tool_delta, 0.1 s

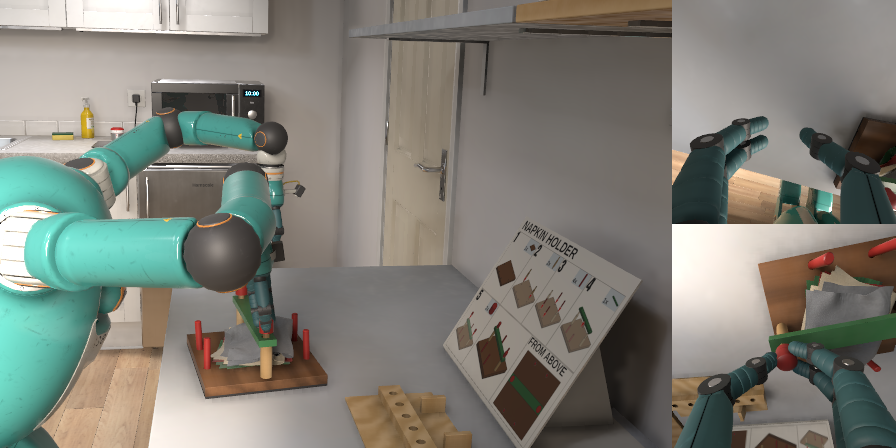R -107 437 1197, 13 99 7, -19 -5 98, 11, tips 0 -14 143, 12 13 146, -12 16 146. L -137 415 1629, -1 100 0, 44 1 -90, 34, tips 0 26 146, 12 -25 147, -12 -25 146. Base. Camera 559, 1 22 98, 100 -3 0

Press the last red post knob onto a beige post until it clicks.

R500500497500500500489t500525487i500479491m500477490 L500500500500500500501t500500500i500500500m500500500
